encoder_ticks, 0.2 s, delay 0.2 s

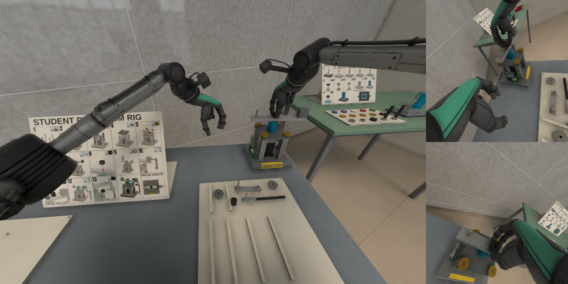R joints 131 27 -116 63 95 -59 38, 730 -170 980, -1 1 -100, 100 -2 -1, 15, tips 14 32 124, 26 64 125, 3 61 125, -10 43 56, -22 42 51. L joints 97 31 -64 77 84 -72 9, 642 57 956, -11 -15 -98, -79 61 0, 47, tips 15 -16 124, 23 -78 125, 7 -78 125, -10 -40 66, -21 -39 60. Torso joints 152. Base. Head 6 21. Camera 204 11 1206, 81 10 -57, 10 -99 -3
3534,2354,726,2766,3133,1382,2483,15,14,32,124,26,64,125,3,61,125,-10,43,56,-22,42,51,3149,2402,1325,2929,3004,1224,2145,47,15,-16,124,23,-78,125,7,-78,125,-10,-40,66,-21,-39,60,152,0,0,2048,2118,2284

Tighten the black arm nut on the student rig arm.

3548,2318,696,2761,3088,1334,2648,0,24,68,106,21,42,116,5,45,117,-10,43,56,-22,42,51,3150,2401,1324,2928,3003,1224,2145,47,15,-16,125,23,-78,125,7,-78,125,-10,-40,66,-21,-39,59,152,0,0,2048,2118,2284
